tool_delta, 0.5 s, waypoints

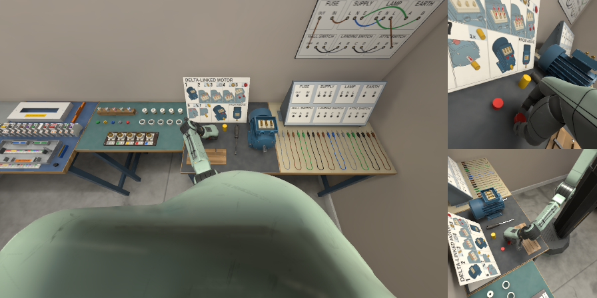R -91 889 582, -5 99 11, 91 0 42, 6, tips 18 37 148, 22 73 150, 8 52 80, -14 50 71. Base. Camera 914, 0 88 48, 100 0 0

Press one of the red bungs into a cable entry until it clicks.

R485506451489484486494t506541481i507460479m500501496r500501497 B499500500
